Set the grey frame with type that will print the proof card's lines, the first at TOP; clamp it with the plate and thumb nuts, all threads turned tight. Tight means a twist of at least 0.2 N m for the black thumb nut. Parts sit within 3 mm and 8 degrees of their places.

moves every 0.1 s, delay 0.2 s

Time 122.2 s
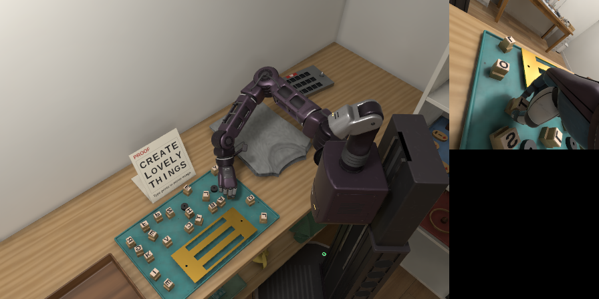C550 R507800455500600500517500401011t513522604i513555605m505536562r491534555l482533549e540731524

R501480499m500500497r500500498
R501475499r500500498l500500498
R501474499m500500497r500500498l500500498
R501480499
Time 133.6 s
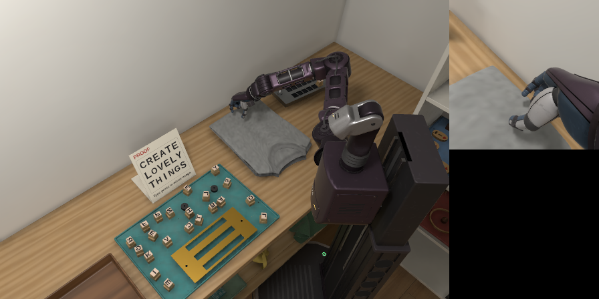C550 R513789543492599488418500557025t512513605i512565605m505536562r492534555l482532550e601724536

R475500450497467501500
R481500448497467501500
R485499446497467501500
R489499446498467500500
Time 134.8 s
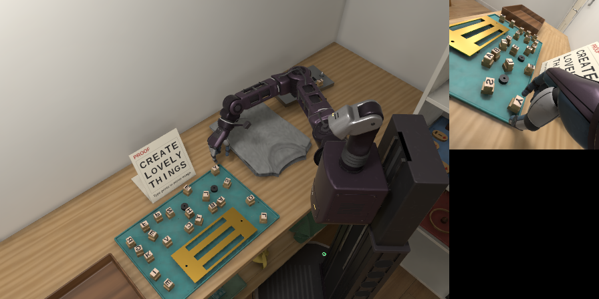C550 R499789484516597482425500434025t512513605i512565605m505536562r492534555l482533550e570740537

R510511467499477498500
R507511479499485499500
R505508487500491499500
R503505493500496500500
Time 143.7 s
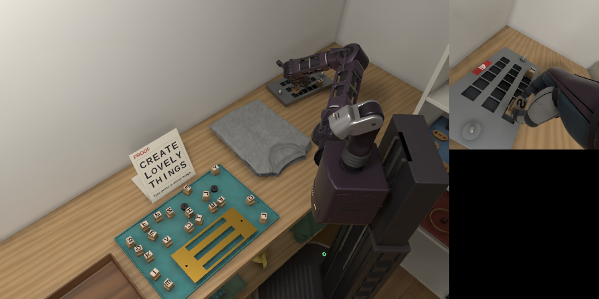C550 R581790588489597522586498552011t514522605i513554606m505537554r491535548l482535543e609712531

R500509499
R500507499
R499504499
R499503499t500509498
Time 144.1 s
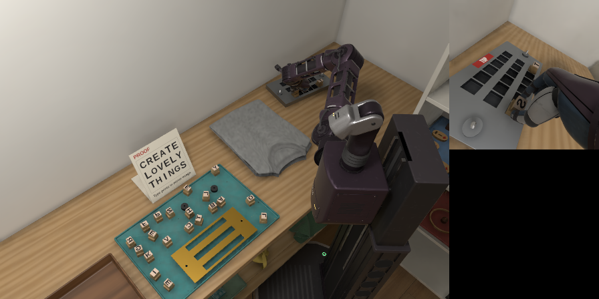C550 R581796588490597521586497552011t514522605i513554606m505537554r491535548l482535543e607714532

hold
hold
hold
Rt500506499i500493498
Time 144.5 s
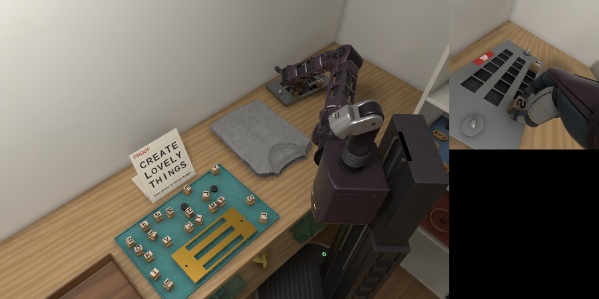C550 R581798588490597521586497552011t513522605i513554606m505537554r491535548l482535543e606714533

R499498499t500502500i500498500
R499494499t500499500i500501500
R499490499t500497500i500503500
R500484499t500495500i500505500
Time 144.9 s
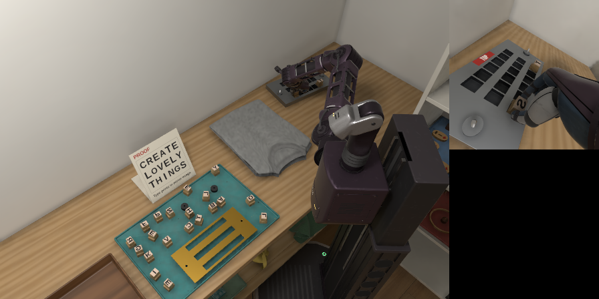C550 R581798588490597521586497552012t513521605i513554606m505537554r491535548l482535543e606714533

R499479498t500493499i500509499m500499503r500499502l500500502
R496479496500498500500t500497500i500506500m500500505r500498503l500500503
R490483492500495500500m500499506r501498503e501489496
R482489486500490499500m500500505r500499505l501498504e495487497
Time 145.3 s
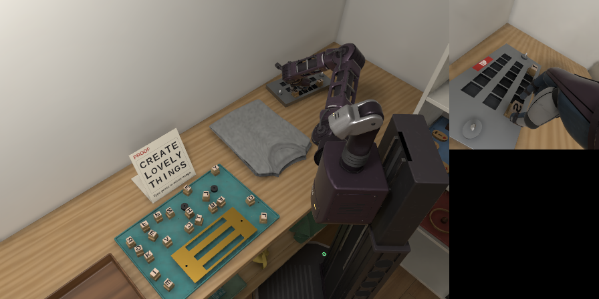C550 R581792588490597521586497552019t513517605i513560606m505537555r491535549l482535544e608712531

R473495479499485499500e494489498
R463497469498478499500l500499502
R456497463498473499500m500500501l500500501
R454497459499470499500l500500501
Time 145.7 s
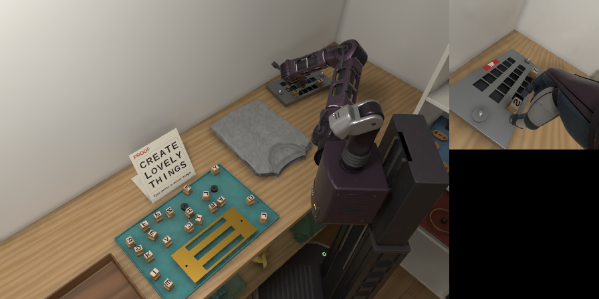C550 R574788583489597520579497562022t513516605i513563606m505536561r492533554l482533548e608707530

R455498458499469499500
R457497458498468499500
R458497458498467498500
R460496458499467498500
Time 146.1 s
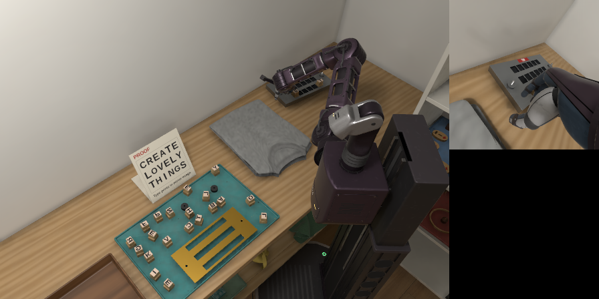C550 R559787571485598514555497584022t513516605i513563606m505536562r491533555l482533550e606706530

R462496458499467498500
R464495459499467499500
R466495460500467499500
R467496461500467498500
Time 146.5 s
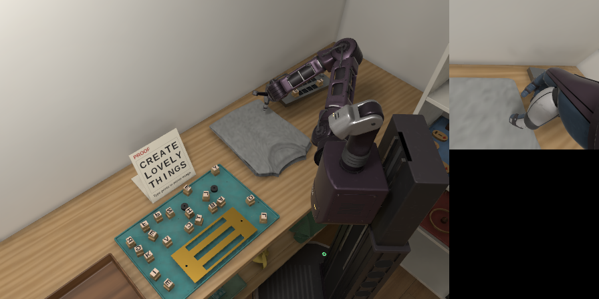C550 R542786553484599504509497600022t513516605i513563606m505536562r491533555l482533550e604707531

R468496461500467498500
R468496462500467498500
R469496462500466498500
R469496463501466498500
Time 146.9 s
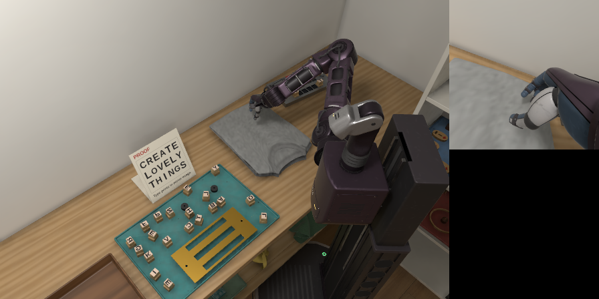C550 R529784538486599497465498594022t513516605i513563606m505536562r491533555l482533550e601708532

R470497463501466499500
R469497463501467499500
R469497463501467499500
R469497463501467499500
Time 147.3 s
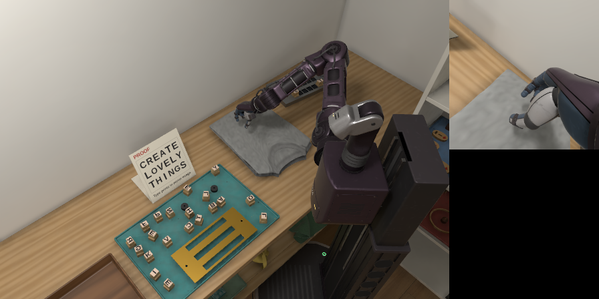C550 R517783523492599493428498569022t513516605i513563606m505536562r491533555l482533550e596712534

R469498462501466499500
R469498462502466500500
R468498462502466500500
R468498461502466500500
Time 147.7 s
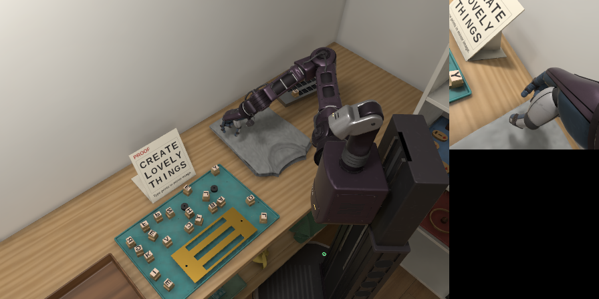C550 R505782509497600492405499531022t513516605i513563606m505536562r491533555l482533550e587722537

R467498459502467500500e455559490
R467499457502467501500e450549483
R466499455503467501500e447539478
R467501454502467501500e446527474
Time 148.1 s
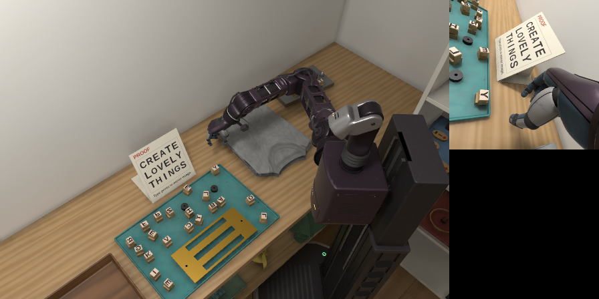C550 R495781497500600494400499492022t513516605i513563606m505536562r491533555l482533550e572745537

R467503453502467501500e448514473
R469512453502468502500e452512470
R470523453502470502500e457510469
R476529459501476502500e466509472
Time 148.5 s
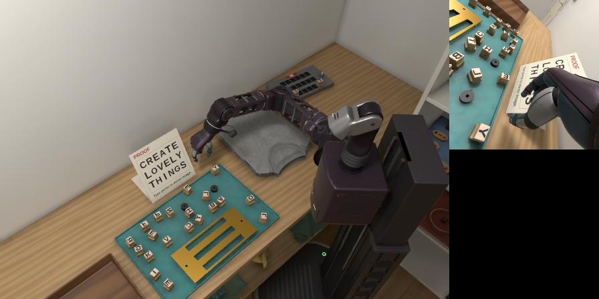C550 R480782478502600497416500446022t513516605i513563606m505536562r491533555l482533550e551756527

R482528468501482502500e476508477
R489522480501489502500
R494516488500493501500
R498508494
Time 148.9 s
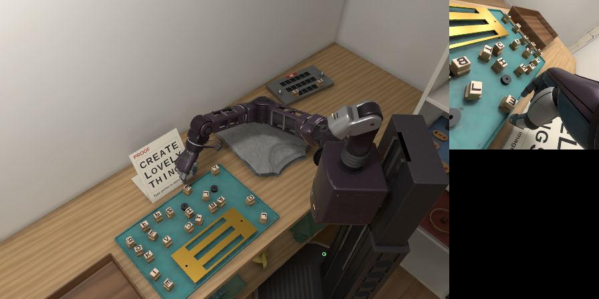C550 R469791462501600499439500421022t513516605i513563606m505536562r491533555l482533550e537760517

hold
hold
hold
hold
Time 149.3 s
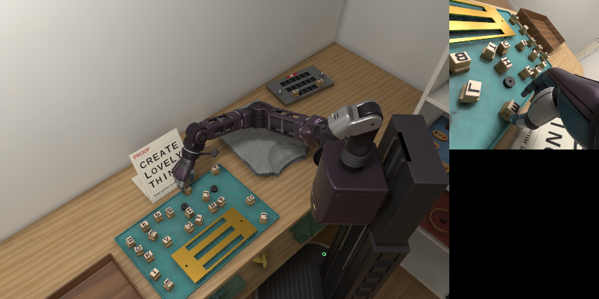C550 R468795459500600499445499417022t513516605i513563606m505536562r491533555l482533550e535762513

hold
hold
R502499500
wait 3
R500506499501500500500t500506500i500493500
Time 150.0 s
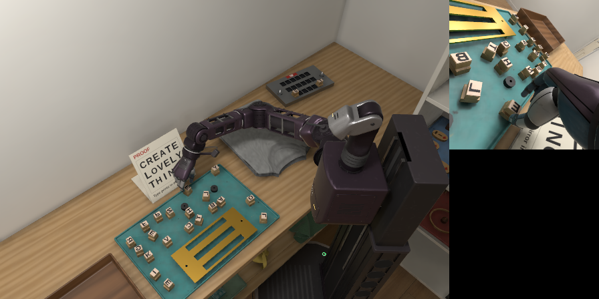C550 R468795459500600499444499417022t513516605i513563606m505536562r491533555l482533550e535762514

R500511499501501500500
R501513499t500506499i500492499
R501510499t500506499i500492499
R501506499t500505500i500493500
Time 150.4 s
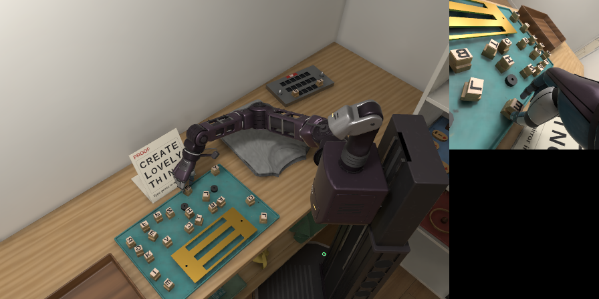C550 R468798459500600500444500417014t513520605i513558606m505536562r491533555l482533550e535763513

hold
R501500499t500499500i500498499
Rt500504498i501494497m500500499r500501499l500500499
Rt500506498i501493497m500500497r500500497l501500498
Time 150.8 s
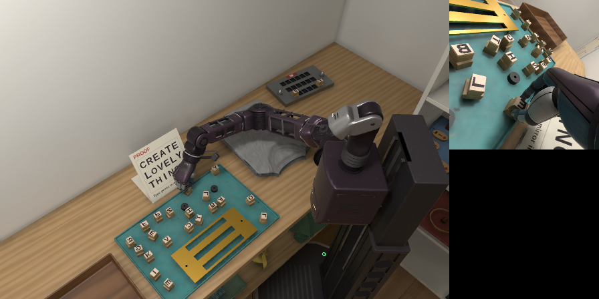C550 R468800459500600500444500417008t513524605i513552606m505536562r491533555l482533550e535764513

Rt501509498
R500495499m500500497r500500498l501500498
R500490499m500500497r500500498l500500498
R501482499t501507498r500500498
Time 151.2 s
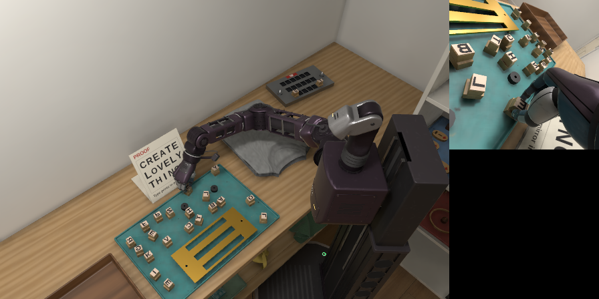C550 R468800459500600500444500417007t513524604i513550605m506537560r491533553l482533548e536764513

R501477499i501493498m500500497r500500498l500500498
R501475500
R500476499
R501484499m500501498r500501499l500501499
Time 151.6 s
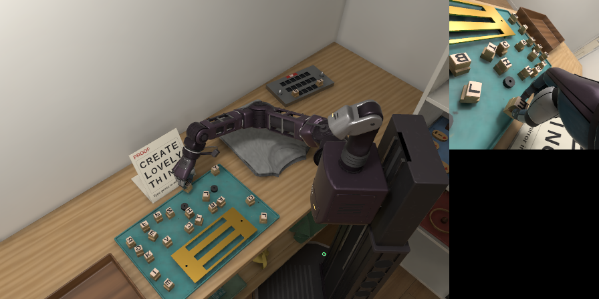C550 R468793459500600500444500417007t513525604i513551605m506537556r492533550l482533546e535762514

R501492499
hold
hold
Rr500501499l500501499
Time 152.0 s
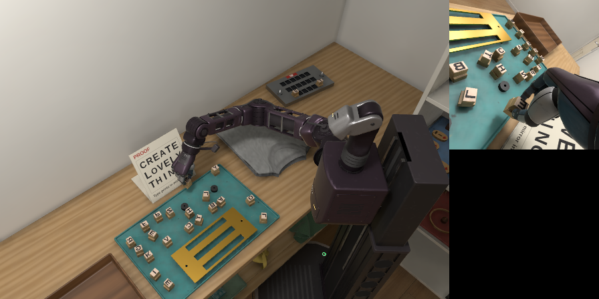C550 R468788459500600500444500417007t513525604i513551605m506538554r492534550l482534545e534759514

R502497501e501494504
R504491506500501500500e503487509
R509486515e509484515
R515485525500502500500
R522486537500502500500
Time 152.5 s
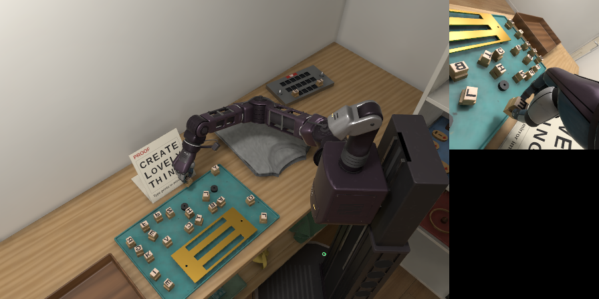C550 R469786461500600500443500418007t513525604i513551605m506538554r492535549l481535544e534757516

R529488550500504500500
R534491558500506500500
R538495562500508499500
R539498561500509499500
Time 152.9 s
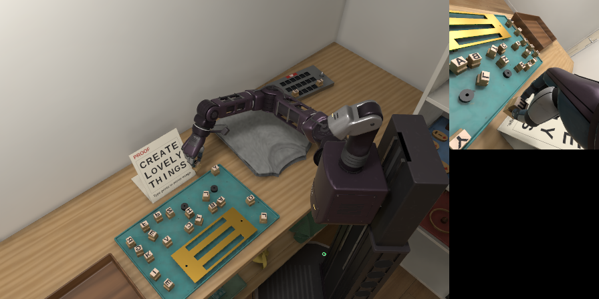C550 R477781477499600500440500420007t513525604i513551605m506538554r492535548l481535544e545752525

R538499560500511499500
R538500561500514500500
R538501561500517500500
R538501561500519499500
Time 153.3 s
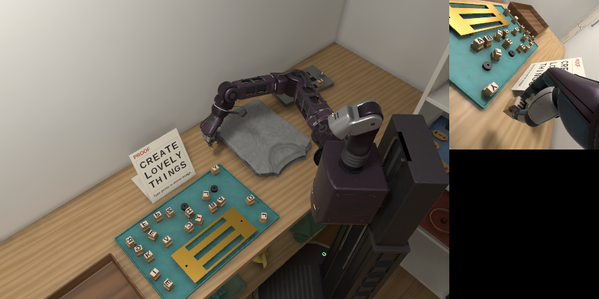C550 R491781498500600500431500427007t513525604i513551605m506538554r492535548l481535544e567743536

R538501561501520499500e548461498
R538501561501522499500e543467494
R537502560500523500500e538473492
R538503560500525500500
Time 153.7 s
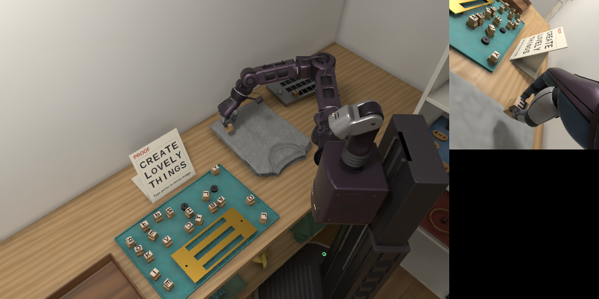C550 R507781524500600500414500449007t513525604i513551605m506538554r492535548l481535544e589726538

R538502558501525500500
R541502556501526499500
R542503553500526499500
R544503552500526499500
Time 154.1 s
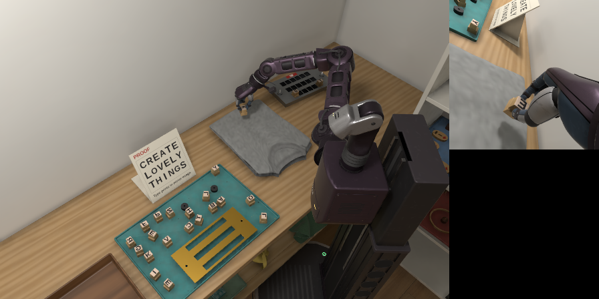C550 R520782545500600500403500476007t513525604i513551605m506538554r492535548l481535544e603717534

R546503551501526500500
R548502549501526500500
R549502547501526499500
R549502547500527499500
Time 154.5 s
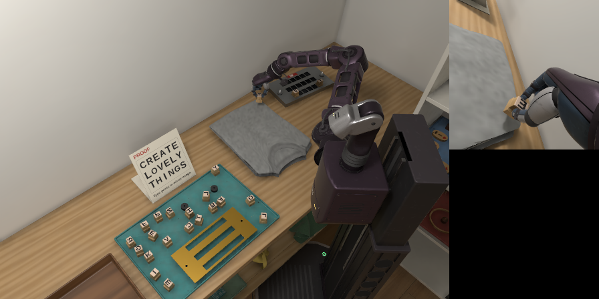C550 R538783565500600500401500510007t513525604i513551605m506538554r492535548l481535544e612714531

R548502549501526499500
R546502551501526500500
R545502552501525499500
R544503553500525499500
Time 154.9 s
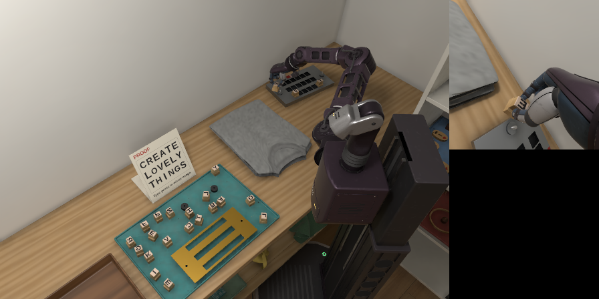C550 R559784586500600500412500548007t513525604i513551605m506538554r492535548l481535544e617714528

R544505553501525499500
R540506548501523500500e485530512
R533507540501519499500e481532512
R524506529501514499500
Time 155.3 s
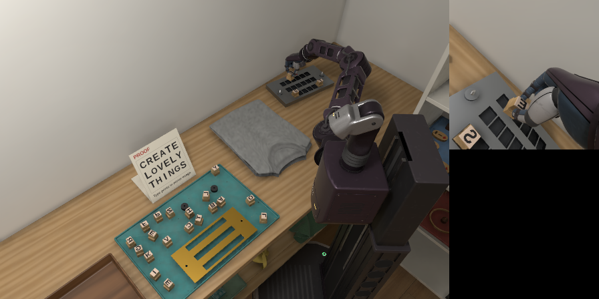C550 R575786605500600499430501571007t513525604i513551605m506538554r492535548l481535544e615720531

R514504519501510499500
R507502510
hold
hold
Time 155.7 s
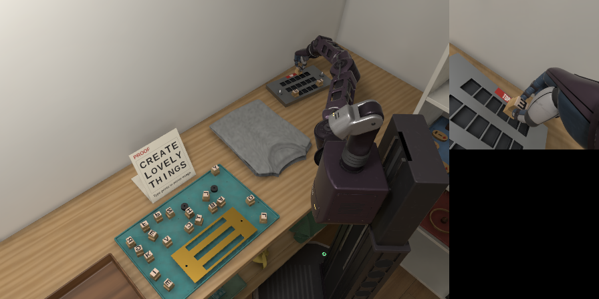C550 R587788618500600500447500585007t513525604i513551605m506538554r492535548l481535544e609730534

hold
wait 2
R498499498500501500500
R497499497
hold
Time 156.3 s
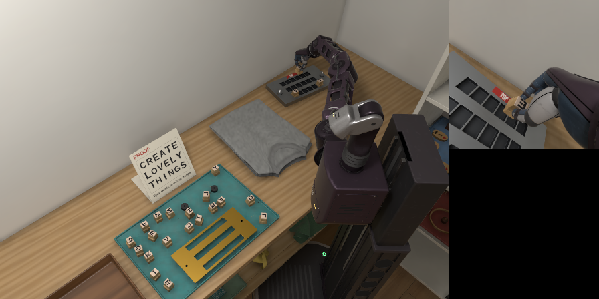C550 R587789619500600500447500585007t513525604i513551605m506538554r492535548l481535544e607731535

R498499497
hold
hold
R500502497501500500500
R500506497
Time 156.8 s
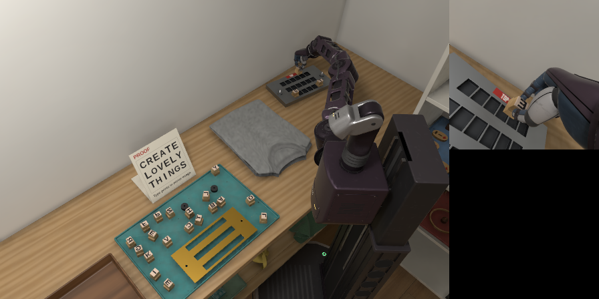C550 R587789618500600500448500585007t513525604i513551605m506538554r492535548l481535544e608730535

R500512497
R499516498
R499516498
R499513498
